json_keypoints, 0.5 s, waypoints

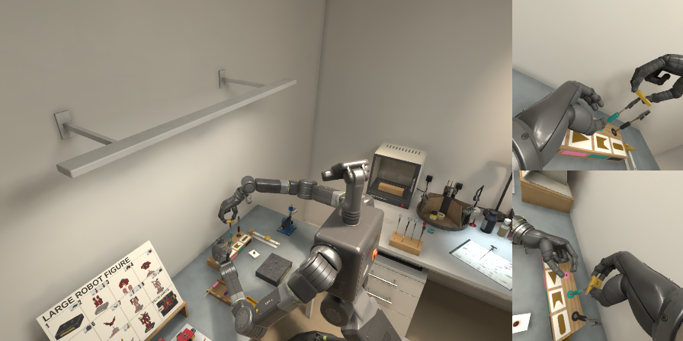R 619 -44 952, 1 0 -100, 68 73 1, 18, tips 14 32 124, 24 65 125, 4 66 124, -10 43 56, -22 42 51. L 595 18 864, 26 -95 -16, -96 -26 -2, 22, tips 15 -29 125, 24 -66 126, 7 -65 126, -10 -40 66, -21 -39 60. Base. Camera -230 941 1961, 50 -72 -48, -82 -57 0
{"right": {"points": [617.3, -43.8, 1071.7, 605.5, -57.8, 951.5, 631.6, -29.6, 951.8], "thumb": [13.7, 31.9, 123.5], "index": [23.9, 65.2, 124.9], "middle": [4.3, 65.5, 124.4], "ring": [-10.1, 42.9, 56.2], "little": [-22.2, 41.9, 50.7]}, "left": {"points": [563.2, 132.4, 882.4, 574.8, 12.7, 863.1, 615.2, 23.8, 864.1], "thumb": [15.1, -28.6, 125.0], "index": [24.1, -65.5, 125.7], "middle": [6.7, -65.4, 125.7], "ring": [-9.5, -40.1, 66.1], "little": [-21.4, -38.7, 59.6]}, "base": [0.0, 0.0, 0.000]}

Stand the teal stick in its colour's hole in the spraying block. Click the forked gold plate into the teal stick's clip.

{"right": {"points": [614.3, -44.5, 1062.5, 607.1, -53.4, 942.4, 623.8, -35.3, 942.6], "thumb": [15.4, 45.9, 119.5], "index": [22.6, 58.2, 123.0], "middle": [5.7, 58.9, 122.7], "ring": [-10.2, 43.9, 55.2], "little": [-22.0, 41.9, 50.6]}, "left": {"points": [563.2, 132.5, 882.2, 574.7, 12.7, 863.0, 615.3, 23.9, 864.0], "thumb": [15.2, -28.4, 125.0], "index": [24.1, -66.1, 125.7], "middle": [6.6, -66.1, 125.7], "ring": [-9.6, -40.3, 65.4], "little": [-21.2, -38.7, 59.7]}, "base": [0.0, 0.1, 0.000]}
